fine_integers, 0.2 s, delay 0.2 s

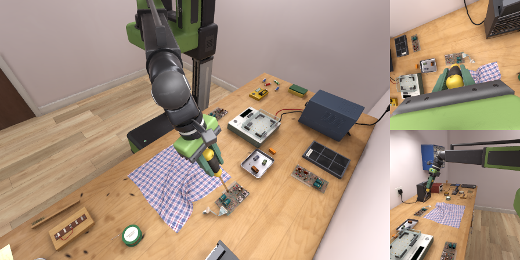R 397 762 211, -26 31 -91, 96 7 -25, 33. Camera 654 931 646, -51 -49 -70, -71 70 3
39686,76180,21131,-18938,-19579,-553,3308

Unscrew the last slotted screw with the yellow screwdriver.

34768,80902,19291,-21026,-21047,163,2314
